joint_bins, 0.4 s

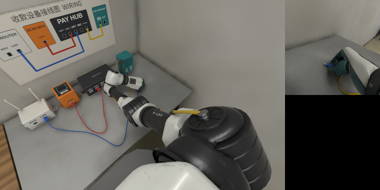R joints 42 6 31 -47 -95 158, 500 -456 17, 19 -54 -82, -84 -53 15, 3, tips 17 34 125, 15 59 126, 6 44 75, -10 40 66, -22 39 60. Torso joints 387. Base. Head -43 52. Camera 55 -54 662, 44 -42 -79, -68 -74 1

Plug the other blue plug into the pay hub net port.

128 128 128 128 128 128 0 129 133 125 130 123 125 128 129 126 128 128 126 129 128 126 128 128 128 128 128 128
